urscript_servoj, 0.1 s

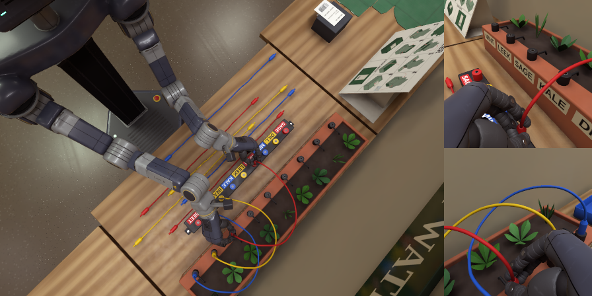R joints -17 72 -5 33 -28 -64 94, 796 -57 992, 54 32 -78, 54 -84 2, 2, tips 18 40 123, 25 55 126, 6 60 127, -10 43 56, -22 42 51. L joints -14 45 1 75 -36 -82 92, 679 180 937, 58 -16 -80, -28 -96 0, 0, tips 17 -42 123, 26 -61 126, 6 -48 121, -10 -41 63, -22 -39 58. Torso joints 533. Base. Camera 690 -20 1932, -13 16 -98, 71 70 2
servoj([-0.2923, 1.2588, -0.0874, 0.5808, -0.4882, -1.1131, 1.6334]) # right
rq_move(251) # right
set_thumb([0.018, 0.040, 0.123]) # right
set_index([0.025, 0.055, 0.126]) # right
set_middle([0.006, 0.060, 0.127]) # right
set_ring([-0.010, 0.043, 0.056]) # right
set_little([-0.022, 0.042, 0.051]) # right
servoj([-0.2371, 0.7842, 0.0135, 1.3018, -0.6291, -1.4373, 1.6085]) # left
rq_move(255) # left
set_thumb([0.017, -0.042, 0.123]) # left
set_index([0.026, -0.061, 0.126]) # left
set_middle([0.006, -0.048, 0.121]) # left
set_ring([-0.010, -0.041, 0.063]) # left
set_little([-0.022, -0.039, 0.058]) # left
set_torso([0.533])
set_base([0.000, 0.000, 0.0000])

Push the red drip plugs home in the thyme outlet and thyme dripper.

servoj([-0.2941, 1.2607, -0.0855, 0.5108, -0.4826, -1.0881, 1.6510]) # right
rq_move(255) # right
set_thumb([0.021, 0.081, 0.098]) # right
set_index([0.018, 0.031, 0.114]) # right
set_middle([0.004, 0.034, 0.112]) # right
set_ring([-0.010, 0.043, 0.057]) # right
servoj([-0.2341, 0.7675, 0.0184, 1.3123, -0.6292, -1.4137, 1.6306]) # left
rq_move(199) # left
set_thumb([0.015, -0.029, 0.124]) # left
set_index([0.024, -0.065, 0.126]) # left
set_middle([0.007, -0.067, 0.126]) # left
set_ring([-0.010, -0.041, 0.065]) # left
set_little([-0.021, -0.040, 0.059]) # left
set_base([0.000, 0.000, -0.0004])
